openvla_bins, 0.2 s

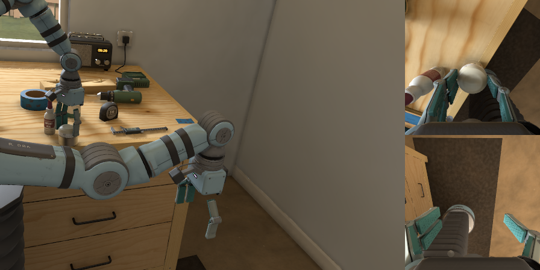R -14 192 878, -18 89 42, 46 45 -77, 120. L -447 -25 1276, -18 89 42, 82 37 -44, 61. Camera 650, 18 -89 -42

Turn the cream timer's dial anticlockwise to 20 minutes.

128 128 128 128 128 128 255 128 128 128 128 129 129 116
